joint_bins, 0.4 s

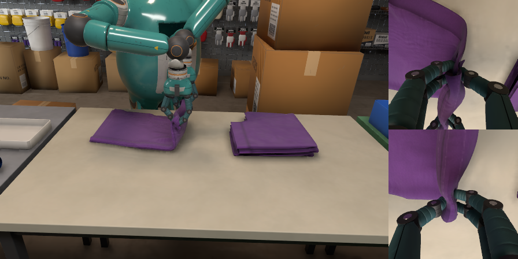R joints 78 60 -72 97 87 -82 0, 476 -215 105, 0 1 -100, 58 81 1, 6, tips 0 -15 144, 12 9 146, -12 6 146. L joints 124 10 -113 88 -63 47 143, 371 -129 102, 7 -6 -100, 58 81 -1, 2, tips 0 13 143, 12 -5 145, -12 -7 146. Torso joints 485. Base. Camera 1245 -699 533, -72 52 -46, 57 82 3

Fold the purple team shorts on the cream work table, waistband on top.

132 149 129 146 138 126 126 1 128 128 128 128 128 128 128 128 128 139 122 139 125 135 137 134 0 128 128 128 128 128 128 128 128 128 128 128 128 128
